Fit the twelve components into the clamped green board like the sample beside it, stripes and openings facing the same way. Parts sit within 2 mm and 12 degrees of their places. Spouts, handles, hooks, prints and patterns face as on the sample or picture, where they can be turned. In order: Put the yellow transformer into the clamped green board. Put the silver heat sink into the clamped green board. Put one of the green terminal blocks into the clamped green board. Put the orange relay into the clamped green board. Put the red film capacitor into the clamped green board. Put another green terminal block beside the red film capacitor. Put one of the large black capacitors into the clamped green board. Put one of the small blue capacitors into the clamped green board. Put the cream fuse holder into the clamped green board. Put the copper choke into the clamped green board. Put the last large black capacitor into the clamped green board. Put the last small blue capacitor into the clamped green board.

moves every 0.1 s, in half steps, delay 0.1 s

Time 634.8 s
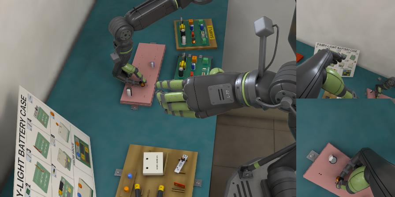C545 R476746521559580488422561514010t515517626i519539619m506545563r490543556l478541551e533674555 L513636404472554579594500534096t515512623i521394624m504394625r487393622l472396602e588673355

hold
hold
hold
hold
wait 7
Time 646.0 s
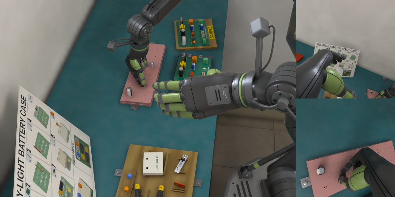C545 R479744522525587457454550574004t515529625i517552625m507545562r490543556l478542551e538668570 L512636404472555579594500534096t515512623i521394624m504394625r487393622l472396602e589673355

R498498518491502496500
R496498516493502496500i507469481
hold
hold
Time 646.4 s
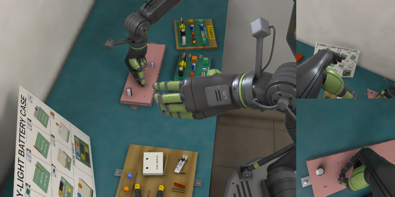C545 R479744522527584452456555571005t515528625i517551624m507545562r490543556l478542551e538669571 L512636404472555579594500534096t515512623i521394624m504394625r487393622l472396602e589673355

R499496514
hold
Rt508545477i507470482
R496496516500500500500
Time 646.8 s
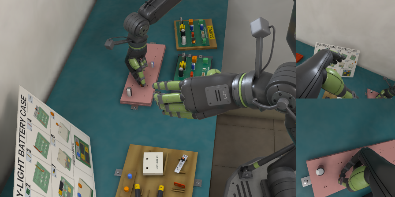C545 R479744522528583452456556571005t515527625i517551624m507545562r490543556l478542551e538670571 L512636404472555579594500534096t515512623i521394624m504394625r487393622l472396602e589673355

R496496517502500500500
R495496519
R493496519502502500500i506472483
hold
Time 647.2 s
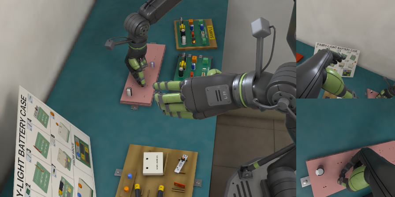C545 R479744522528584453456555571006t516526625i517550624m507545562r490543556l478542551e538669571 L512636404472555579594500534096t515512623i521394624m504394625r487393622l472396602e589673355

R493494519
hold
hold
R493496521
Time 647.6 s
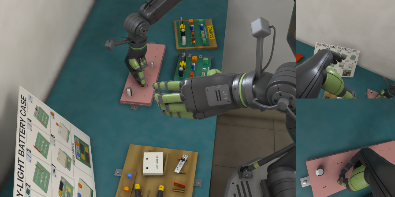C545 R479744522528584453456554571006t516526625i517550624m507545562r490543556l478542551e538670571 L512636404472555579594500534096t515512623i521394624m504394625r487393622l472396602e588673355

R492496523t507547476i506473484
R492496525
Rt505546478i507467478
R490494524
hold
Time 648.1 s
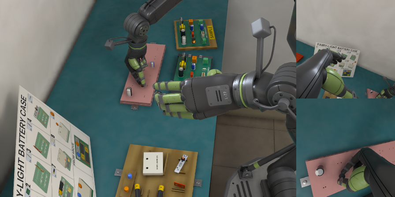C545 R479745522528584453455555571006t515525625i517549624m507545562r490543556l478542551e538670571 L512636404472555579594500534096t515512623i521394624m504394625r487393622l472396602e588673355

R492494523
hold
hold
R492494525501502502500
hold
